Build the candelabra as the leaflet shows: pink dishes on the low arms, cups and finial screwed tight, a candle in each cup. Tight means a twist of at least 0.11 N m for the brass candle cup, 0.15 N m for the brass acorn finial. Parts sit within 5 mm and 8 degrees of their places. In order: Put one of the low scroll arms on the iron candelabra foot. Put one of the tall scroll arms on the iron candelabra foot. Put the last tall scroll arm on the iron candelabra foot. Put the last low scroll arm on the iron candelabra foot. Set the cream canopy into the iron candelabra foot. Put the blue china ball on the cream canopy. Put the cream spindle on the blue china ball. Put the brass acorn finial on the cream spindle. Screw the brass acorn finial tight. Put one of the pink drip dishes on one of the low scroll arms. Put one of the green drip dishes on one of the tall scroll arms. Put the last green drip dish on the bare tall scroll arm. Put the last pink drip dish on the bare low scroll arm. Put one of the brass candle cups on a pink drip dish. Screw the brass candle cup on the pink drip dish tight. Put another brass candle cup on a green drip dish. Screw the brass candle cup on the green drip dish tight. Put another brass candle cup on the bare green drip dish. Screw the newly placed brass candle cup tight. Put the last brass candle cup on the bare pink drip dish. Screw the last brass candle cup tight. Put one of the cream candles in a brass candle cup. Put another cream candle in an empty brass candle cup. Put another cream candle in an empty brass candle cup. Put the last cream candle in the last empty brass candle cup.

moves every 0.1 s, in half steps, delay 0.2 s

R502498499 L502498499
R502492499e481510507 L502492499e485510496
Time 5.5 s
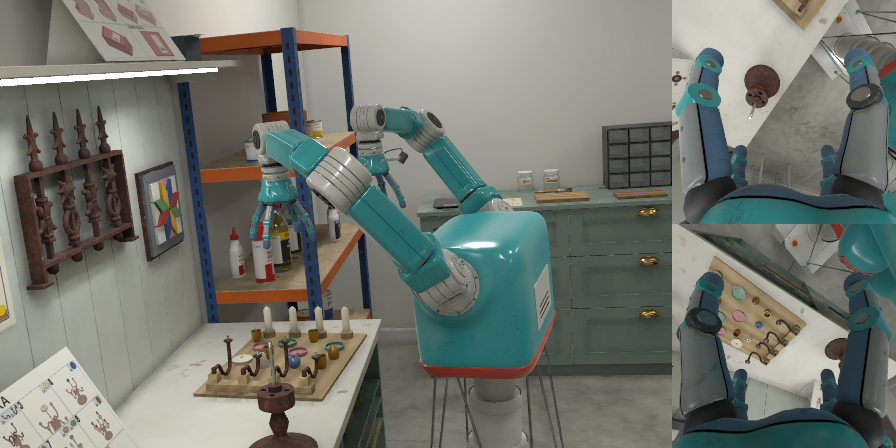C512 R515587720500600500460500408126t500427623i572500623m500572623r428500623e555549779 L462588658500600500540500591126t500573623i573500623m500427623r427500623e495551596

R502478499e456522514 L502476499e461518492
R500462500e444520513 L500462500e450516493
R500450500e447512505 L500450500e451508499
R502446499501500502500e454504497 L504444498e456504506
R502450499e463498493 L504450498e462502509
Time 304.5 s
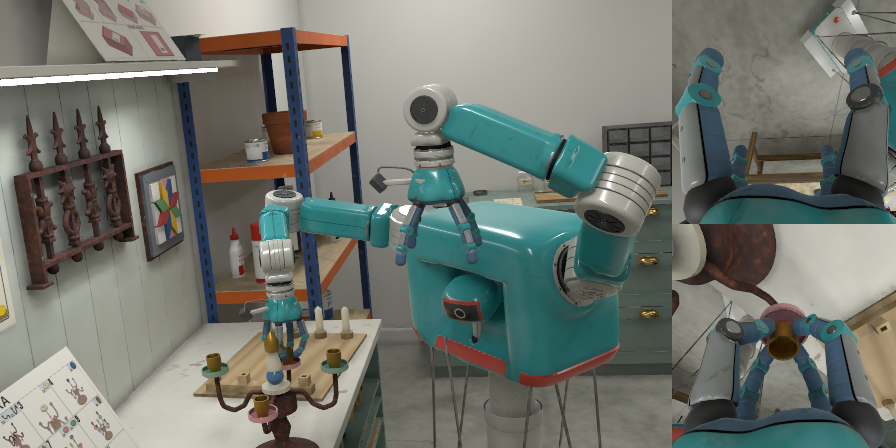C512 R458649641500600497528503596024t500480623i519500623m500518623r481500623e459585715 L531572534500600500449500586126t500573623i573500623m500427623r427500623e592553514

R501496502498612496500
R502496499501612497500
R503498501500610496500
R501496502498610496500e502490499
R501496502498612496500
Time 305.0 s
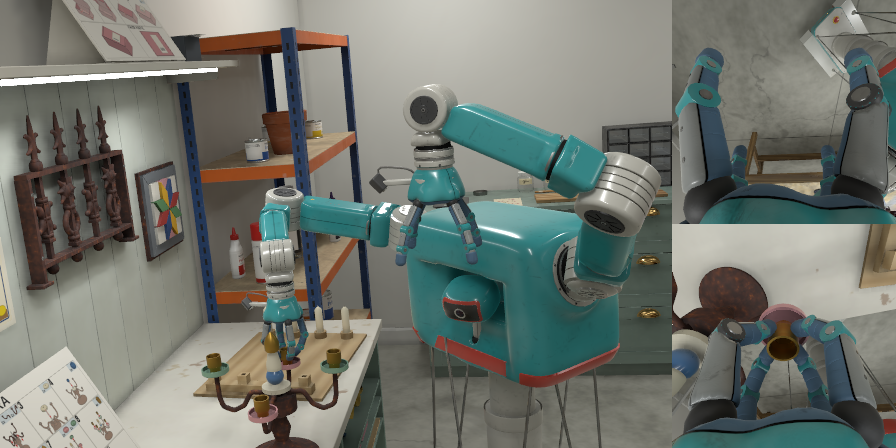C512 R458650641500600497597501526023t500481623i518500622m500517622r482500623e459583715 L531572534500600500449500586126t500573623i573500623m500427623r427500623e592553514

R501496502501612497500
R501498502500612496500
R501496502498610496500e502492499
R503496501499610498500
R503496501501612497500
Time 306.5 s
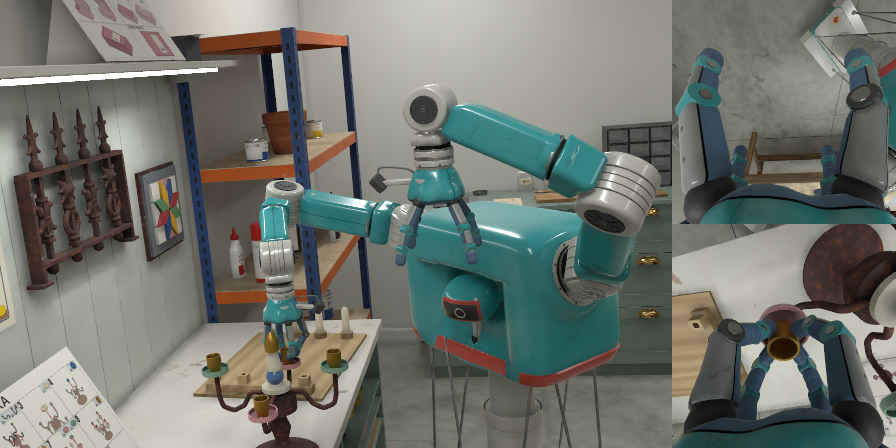C512 R458650641500600497402499482023t500481623i518500623m500518622r482500623e460578714 L531572534500600500449500586126t500573623i573500623m500427623r427500623e592553514

R503496501501612497500i480502489r521502489e503488496
R503496501498610496500t500510496i485501493m500487494r515501493
R503496501498610496500t500503498i496500498m500496498r505500498
R503498501498600496500t500499500i501500500m500501500r499500500
R503498501499560498500t500498500i502500500m500502500r498500500
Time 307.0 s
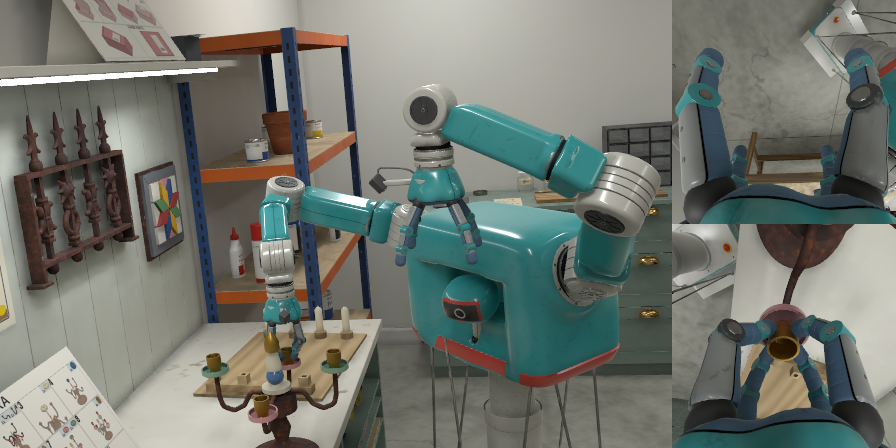C512 R458650641499600497427502569023t500481623i518500623m500518622r482500623e461576713 L531572534500600500449500586126t500573623i573500623m500427623r427500623e592553514

R500498500500510500500t500497500i503500500m500503500r497500500
R500498500501452502500t500496500i505500500m500504500r495500500e499498498
R503496501502410504500t500494500i506500500m500507500r493500500
R503496501502394504500r495500500
R501498502502390504500
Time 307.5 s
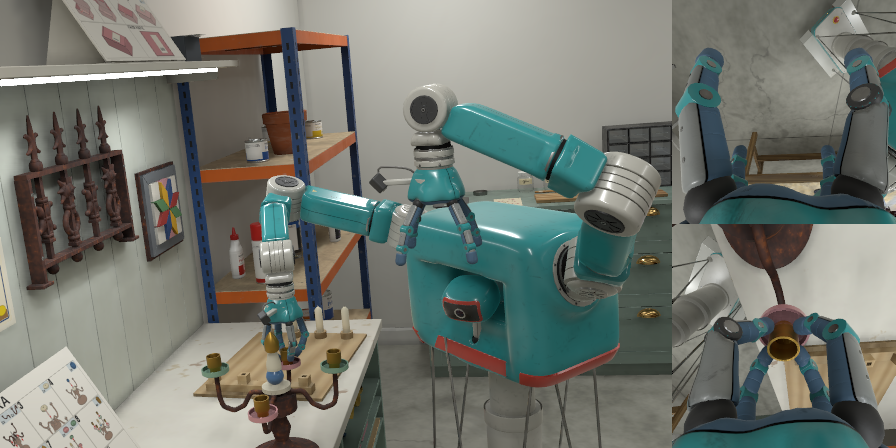C512 R458650641500600497452502588030t500477623i522500623m500521623r478500623e461576713 L531572534500600500449500586126t500573623i573500623m500427623r427500623e592553514

R500498500500388504500i502500500e499504503
R501498502500388504500r499500500
R501498502502390504500
R501498502502390504500
R502496499501388502500e499504498
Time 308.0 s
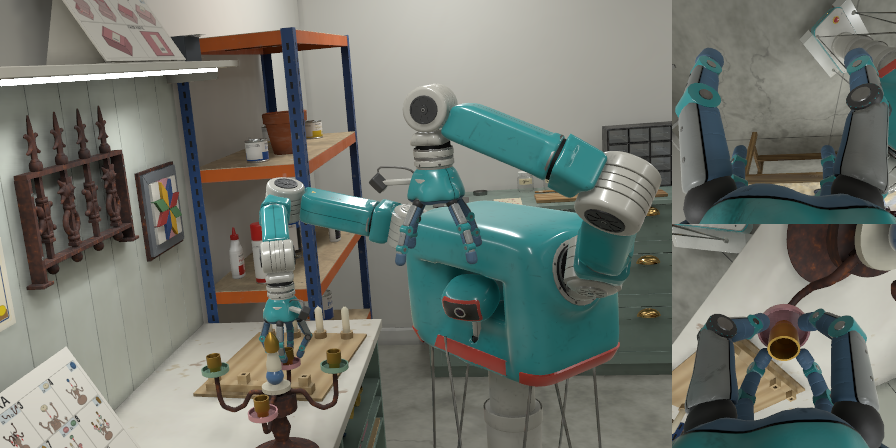C512 R458650641499600497400499494041t500473623i527500623m500527623r473500623e460578714 L531572534500600500449500586126t500573623i573500623m500427623r427500623e592552514

R503496501501388502500
R502496499500390504500
R501498502500390504500
R501498502502388504500e499502498
R501498502502388504500
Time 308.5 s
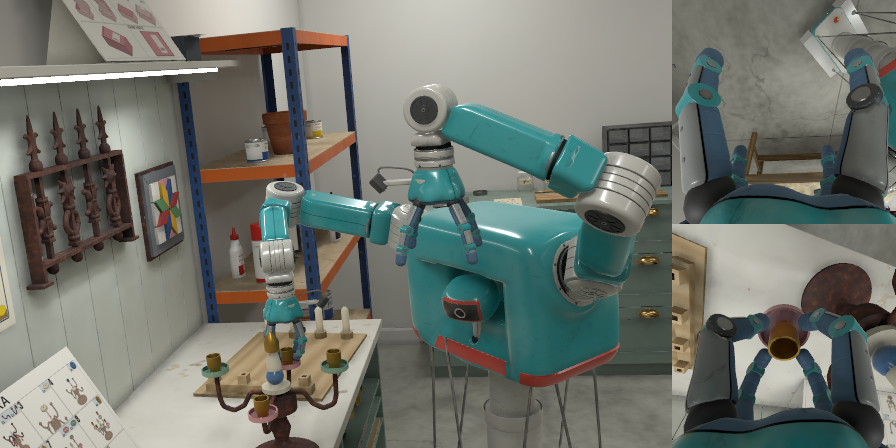C512 R458649641499600497445497416041t500473623i527500623m500527623r473500623e460580714 L531572534500600500449500586126t500573623i573500623m500427623r427500623e592553514

R502498499500390504500
R503498501500390504500
R501496502502388504500e499504498
R500496500502388504500
R502498499502390504500
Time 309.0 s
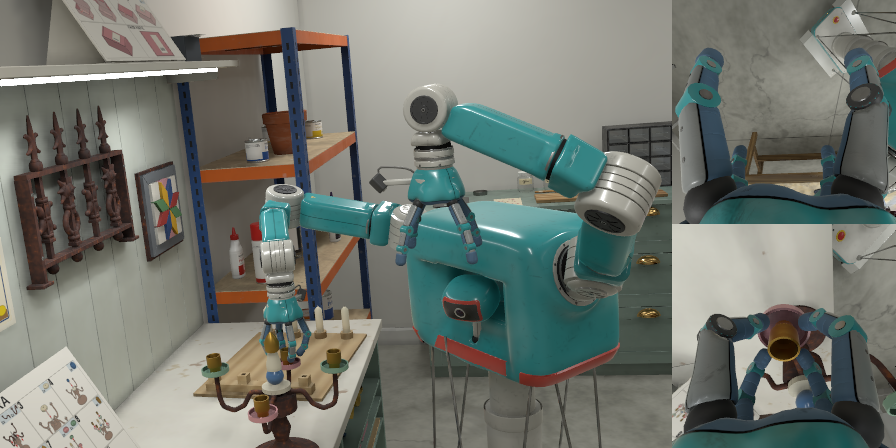C512 R459650641499600497544498410041t500473623i527500623m500527623r473500623e459582715 L531572534500600500449500586126t500573623i573500623m500427623r427500623e592553514

R501498502500390504500e500504504
R501498502500388504500
R501496502502388504500
R503498501502388504500
R503498501501390502500e500502500
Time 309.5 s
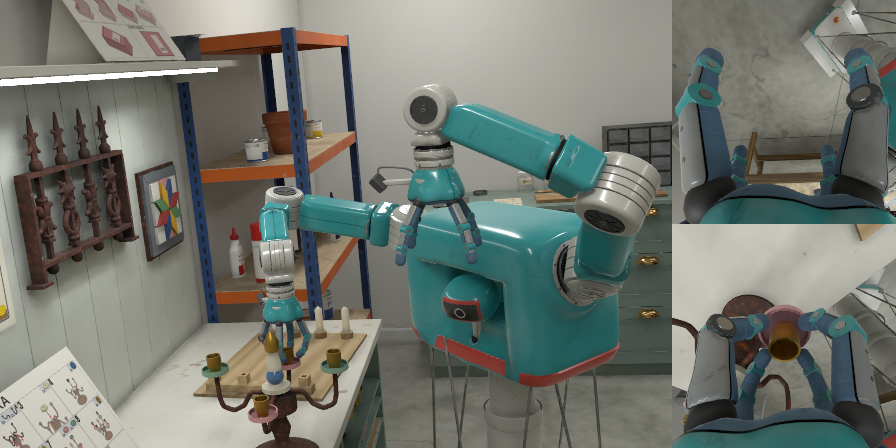C512 R458650641499600497600501504041t500473623i527500623m500527623r473500623e459583715 L531572534500600500449500586126t500573623i573500623m500427623r427500623e592553514

R503498501502390504500
R500496500500388504500t500505500i495500500m500496500r505500500
R501496502500388504500t500512500i489500500m500489500r512500500
R501498502501400502500t500511500i489500500r511500500e500500504
R503498501501440502500t500504499i494500498m500494498r507500498
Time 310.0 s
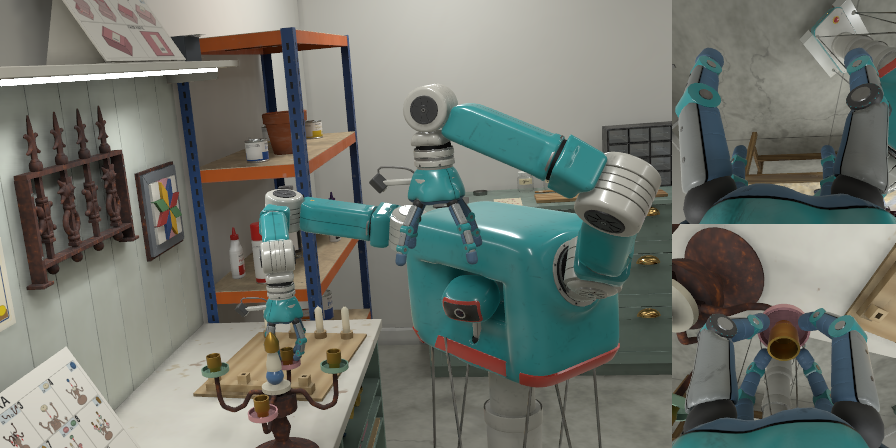C512 R458650641499600497547503588037t500475623i525500623m500526623r474500623e459585715 L531572534500600500449500586126t500573623i573500623m500427623r427500623e592553514

Rt500507495i489500494m500489494r512500493
R501498502t500511493i484500491m500484491r517500490
R501496502500500500500t500509496i488500494m500489495r513500494
Rr512500495
R503496501500510500500
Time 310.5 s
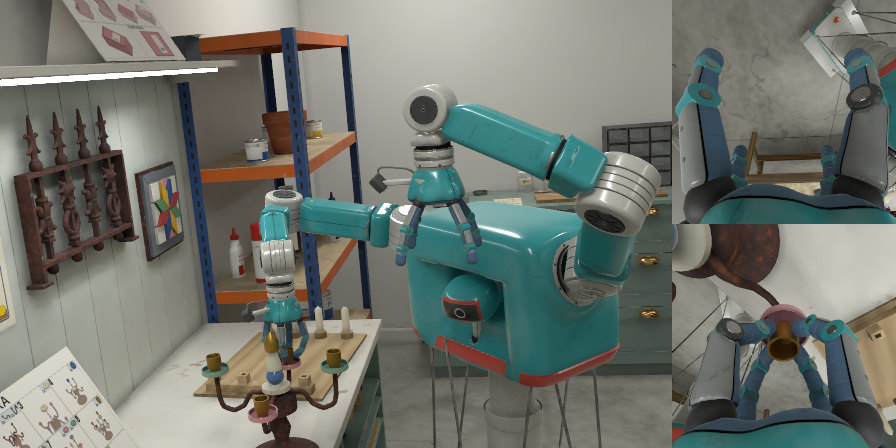C512 R458650641499600497512503599024t500481622i518500622m500518621r481500622e459585715 L531572534500600500449500586126t500573623i573500623m500427623r427500623e592553514

R501496502499550498500t500508496
R501496502498590496500r512500494
R501496502498608496500
R503496501499612498500e501492497
R503496501501612497500
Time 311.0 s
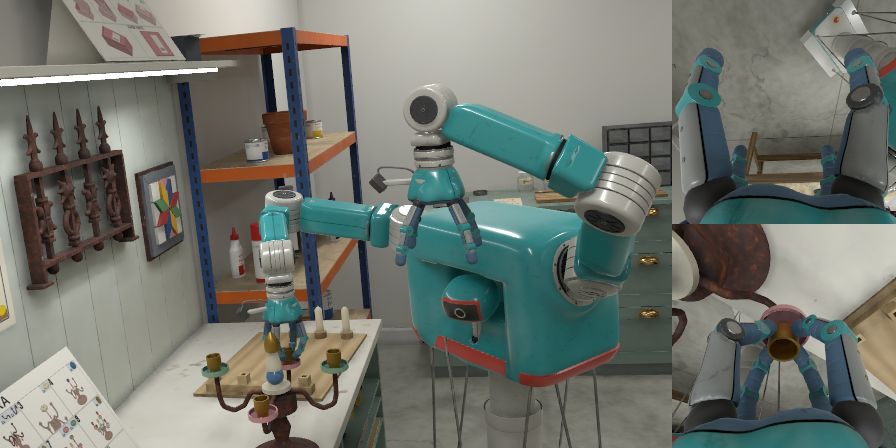C512 R458650641500600497554503584024t500481622i518500622m500518622r481500622e459585715 L531572534500600500449500586126t500573623i573500623m500427623r427500623e592553514

R503496501498610496500
R501496502498610496500e502492499
R501496502498612496500
R503496501500612496500
R503496501500612496500
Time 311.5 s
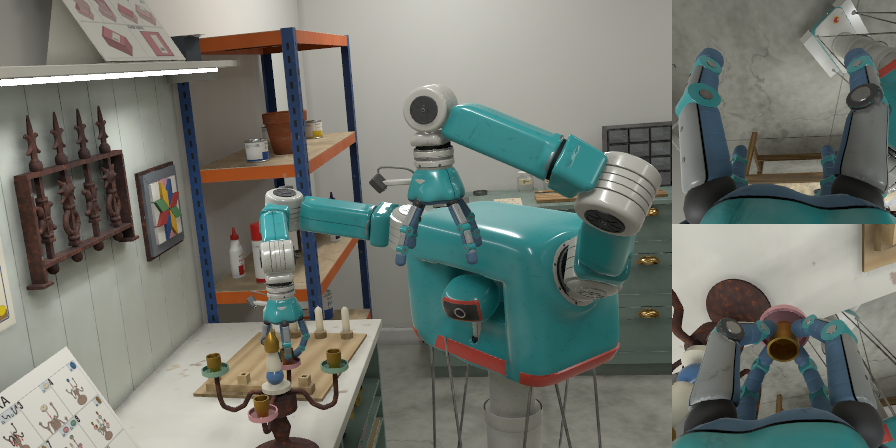C512 R458650641499600497600500496024t500481622i518500622m500518622r481500622e459583715 L531572534500600500449500586126t500573623i573500623m500427623r427500623e592553514

R501496502499612498500e502490499
R501496502499610498500
R501496502498610496500
R501496502498612496500t500508496i488499495m500488495r513499494e502492499
R501496502498612496500i489499495m500489495r512499494
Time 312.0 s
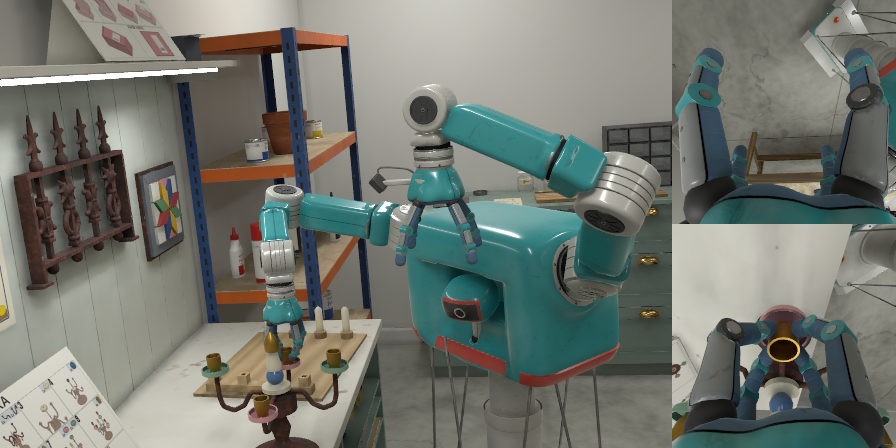C512 R458650641499600497547498412024t500481622i518500622m500519622r481500622e459582715 L531572534500600500449500586126t500573623i573500623m500427623r427500623e592553514

R503496501500610496500i488499494m500488494r513499493
R503496501500610496500t500507497i489499495m500489495r512499494
R503496501498612496500i489499495r512499495e502490499
R501496502498612496500i489499495r512499495
R501496502498612496500
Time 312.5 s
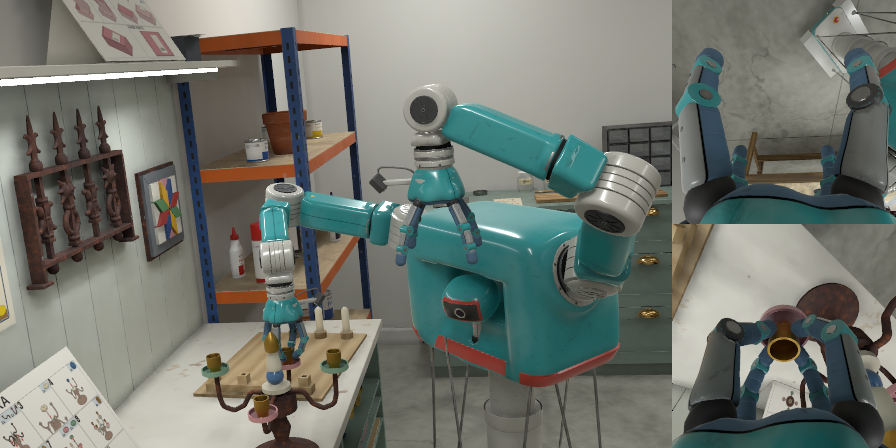C512 R458650641500600497447498415024t500481622i518500622m500519622r481500622e460580714 L531572534500600500449500586126t500573623i573500623m500427623r427500623e592553514

R503496501500612496500t500508496i488499494m500488495r513499494
R503496501500610496500i489499495m500489496r512499495e503488496
R503496501499610498500i489499495r512499495
R501496502499612498500i489499495m500489495r512499495
R501496502498612496500t500507497i489499495r512499495
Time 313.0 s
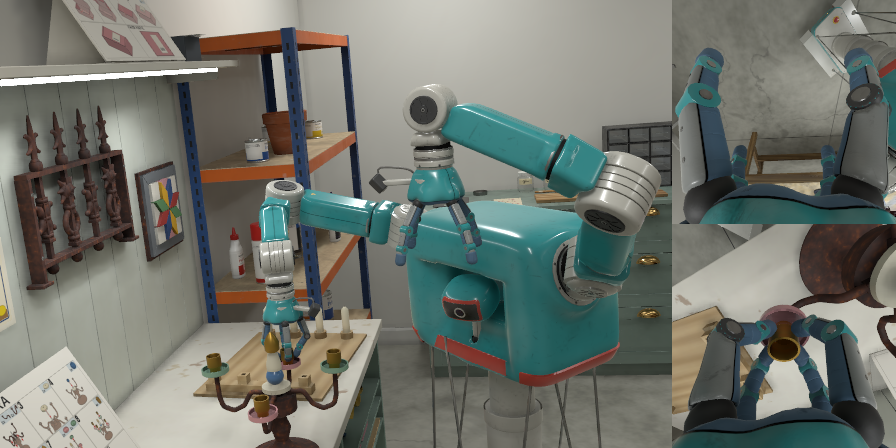C512 R458650641500600497400500492024t500481622i518500622m500519622r481500622e460578713 L531572534500600500449500586126t500573623i573500623m500427623r427500623e592553514

R501496502498612496500t500505498i492499497m500492497r508499497e502492499
R503496501498610496500t500502499i498500499m500498499r503500499
R503496501498600496500t500499500i501500500m500501500r499500500
R503498501499560498500t500498500i502500500m500502500r498500500
R501498502500510500500t500497500i503500500m500503500r497500500
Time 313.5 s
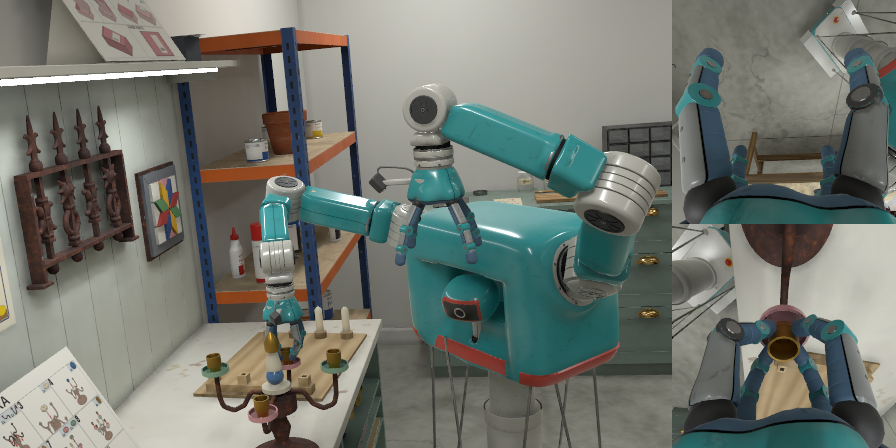C512 R458650641499600497451502587025t500480622i519500622m500519622r480500623e460576713 L531572534500600500449500586126t500573623i573500623m500427623r427500623e592553514

R503496501501452502500t500496500i505500500m500505500r495500500e501498497
R503496501502412504500t500495500i505500500m500506500r495500500
R503498501502394504500i505500500
R501498502502390504500t500497501m500503501r497500501
R500498500499390503500i502500501e499504503
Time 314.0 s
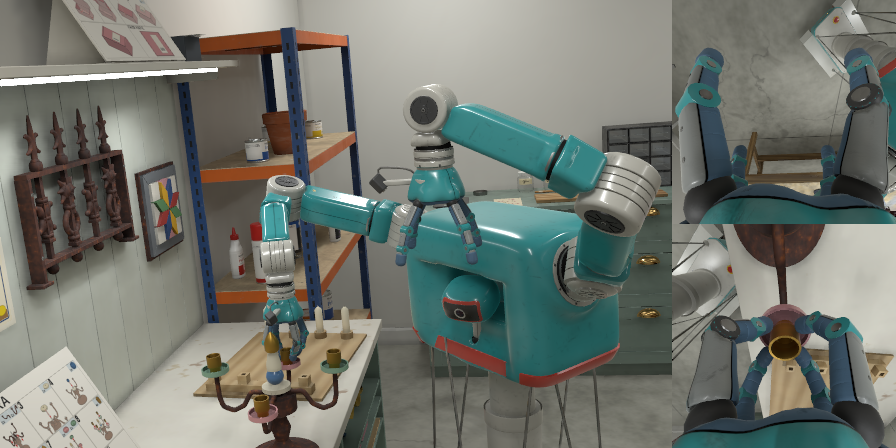C512 R459650641499600497436502577034t500476622i524500622m500524622r476500623e461576713 L531572534500600500449500586126t500573623i573500623m500427623r427500623e592553514

R500496500499390503500
R501498502502390504500r499500500
R501498502502390504500
R500498500500390504500e499504503
R501498502500390504500
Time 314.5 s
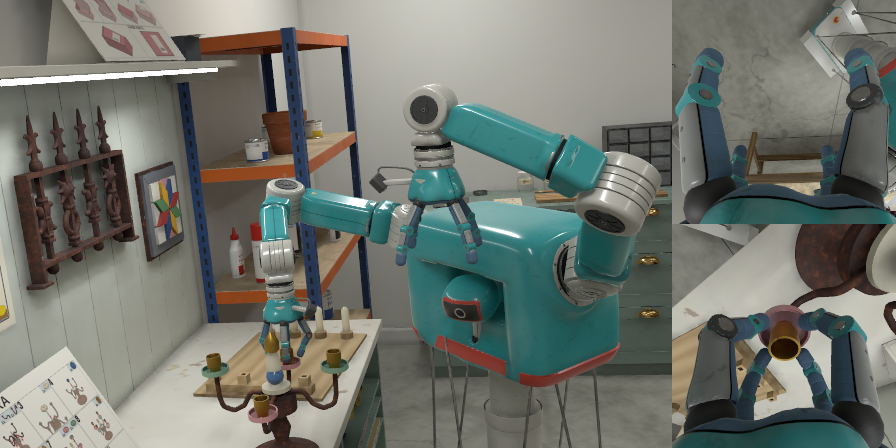C512 R458650641500600497401499485040t500473623i527500623m500527623r473500624e460578714 L531572534500600500449500586126t500573623i573500623m500427623r427500623e592553514

R503496501500390504500
R503496501502390504500t500506500i494500500m500495500r506500500
R501498502502390504500t500510500i490500500m500491500r510500500e499502498
R502498499502402504500t500505499i492500498m500493498r507500498
R502496499501442502500t500503500i496500500m500496500r504500500
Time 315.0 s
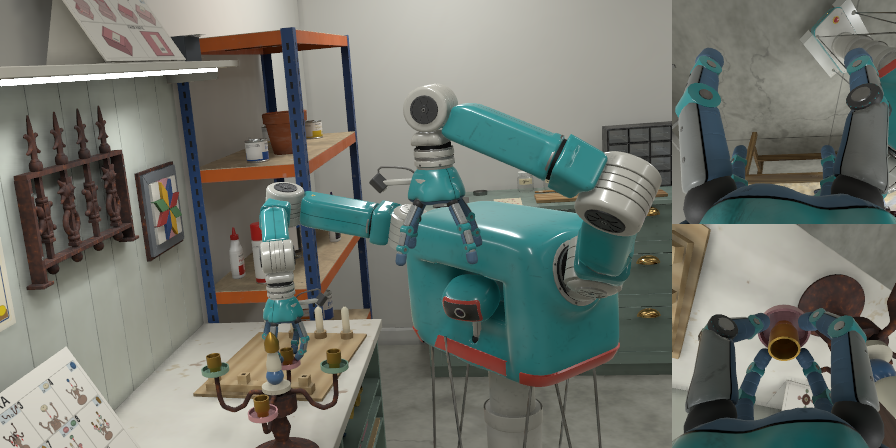C512 R458650641499600497462497408039t500474623i526500623m500526623r473500623e460580714 L531572534500600500449500586126t500573623i573500623m500427623r427500623e592553514

R503498501500480500500t500501500i497500500m500496500r503500500
R501498502t500507497i492500497m500493497r508500497
Rt500511495i485500493m500486493r515500493
R501498502500510500500t500514493i481500490m500481490r520500490
R503496501499548498500
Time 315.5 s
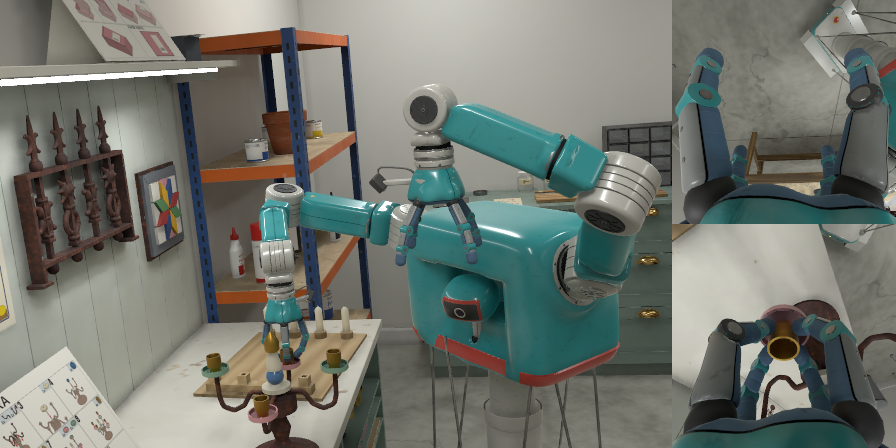C512 R458650641500600497508497400025t500481623i519500623m500519623r480500623e459581714 L531572534500600500449500586126t500573623i573500623m500427623r427500623e592553514

R503496501499586498500t500510496i486500493m500486494r514500493
R501496502499602498500t500509496
R501496502499598498500e503488496
R501496502499576498500m500486493
R503496501499552498500
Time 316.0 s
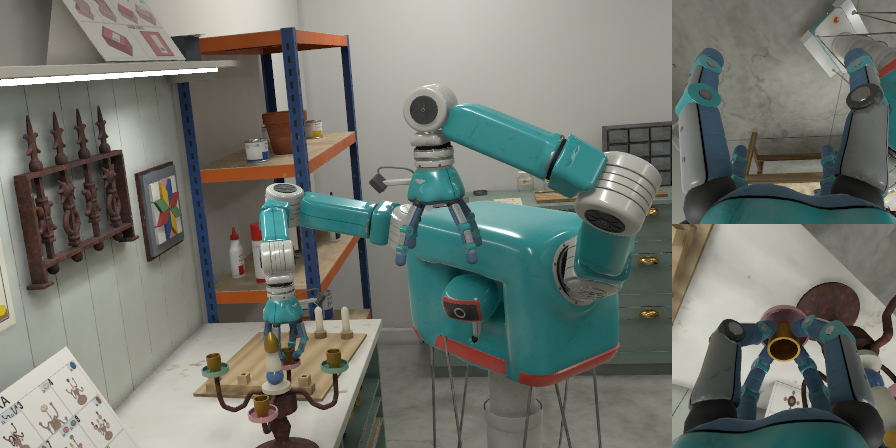C512 R458650641499600497456497410023t500482623i518500623m500519623r481500623e460581714 L531572534500600500449500586126t500573623i573500623m500427623r427500623e592553514

R501496502499542498500
R501496502499540498500
R503496501499540498500
R503496501499540498500
R501496502500538500500
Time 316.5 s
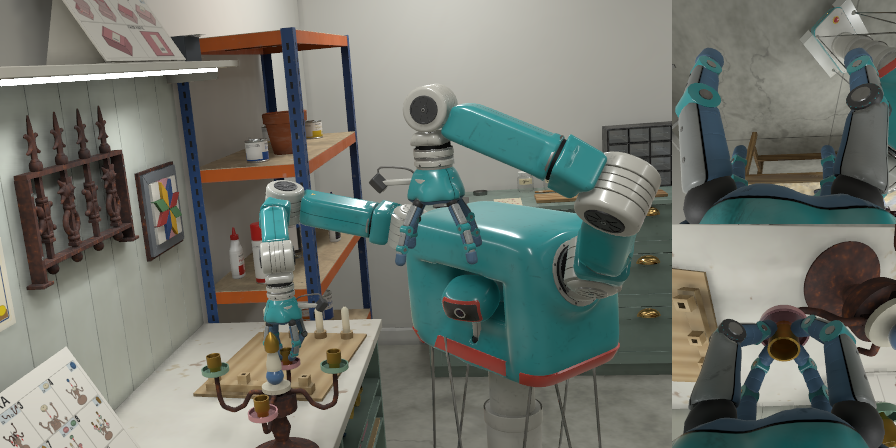C512 R458650641499600497416498445023t500482623i518500623m500519622r481500623e460579714 L531572534500600500449500586126t500573623i573500623m500427623r427500623e592553514

R501496502500538500500
R503496501499540498500
R503496501499540498500t500510496i485500493m500485493r515500493
R501496502500540500500t500512494i483500491m500483491r517500491e502492499
R501498502500538500500t500513493i481500489m500481490r519500490
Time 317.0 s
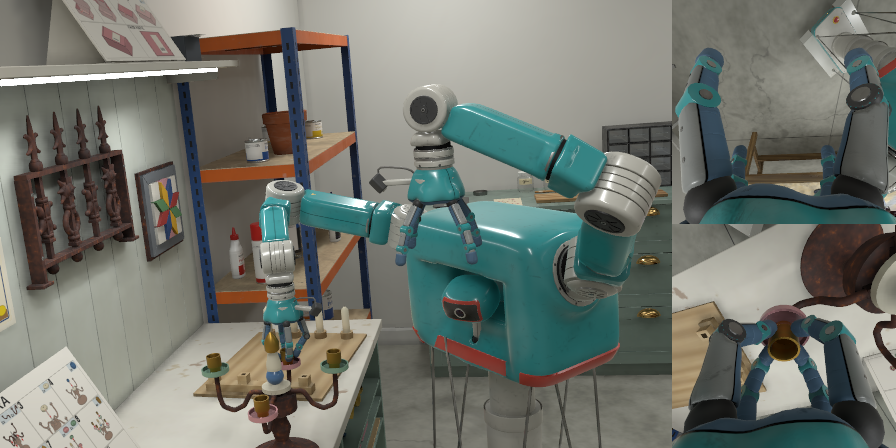C512 R459650641500600497402499480023t500482623i518500623m500519622r481500623e460579714 L531572534500600500449500586126t500573623i573500623m500427623r427500623e592553514

R501496502499528498500t500514493i480500489m500480489r520500489
R501496502499518498500
R501496502500514500500
R501496502500514500500
R501496502500514500500
